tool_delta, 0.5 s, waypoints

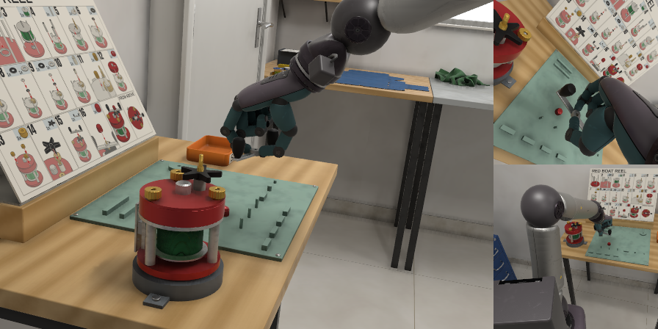R 30 230 789, -2 99 17, -96 -6 26, 4, tips 18 33 106, 18 59 108, 6 45 63, -10 43 56, -22 42 51. Base. Camera 339, 3 29 96, 100 -8 0

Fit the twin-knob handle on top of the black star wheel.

R620526431503498527496t500502498i501494497m500500500r500500500l501499500 B500500500
